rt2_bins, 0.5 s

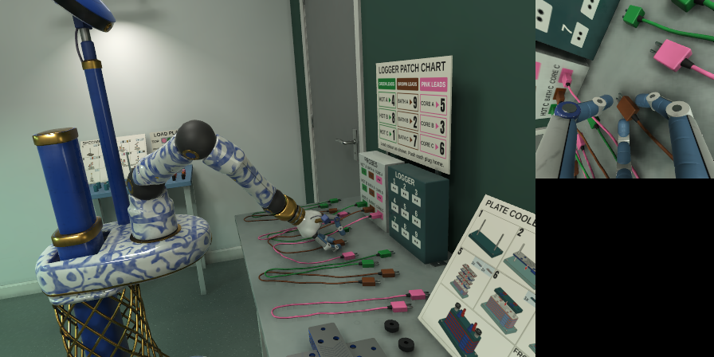R 618 -113 21, 76 4 -65, -65 -3 -76, 38, tips 0 -28 146, 24 12 146, -24 12 146. Base. Camera 257 -1191 547, 14 95 -26, 98 -18 -10

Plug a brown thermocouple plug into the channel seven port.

0 128 128 128 128 128 128 223 128 137 126 120 123 125 137 122 125 128 128 128
